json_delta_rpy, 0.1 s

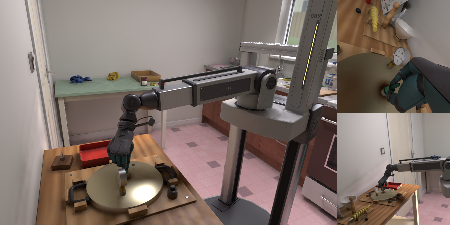R 700 -102 934, 0 -1 -100, 79 61 -1, 0, tips 15 37 121, 17 63 122, 7 32 71, -8 28 65, -17 31 56. Base. Camera 1066 520 1413, -63 -69 -35, -75 67 3

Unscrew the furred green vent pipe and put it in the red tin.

{"arm": {"position": {"x": 0.5, "y": 0.4, "z": 1.4}, "rotation": {"roll": 0.3, "pitch": -0.2, "yaw": 2.3}}}
